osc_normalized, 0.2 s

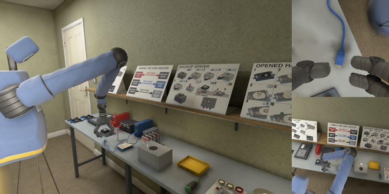R 574 99 50, 1 4 -100, -96 26 0, 30, tips 0 -27 159, 15 25 160, -15 25 160. Base. Camera 244 -1241 621, 47 86 -18, 88 -48 -3

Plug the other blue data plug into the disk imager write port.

[0.002, -0.002, -0.006, 0.003, 0.003, -0.006, 0.61, 0.000, 0.000, 0.000, 0.000, 0.000, 0.000, 0.000, 0.000, 0.000, 0.000, 0.000, 0.000]
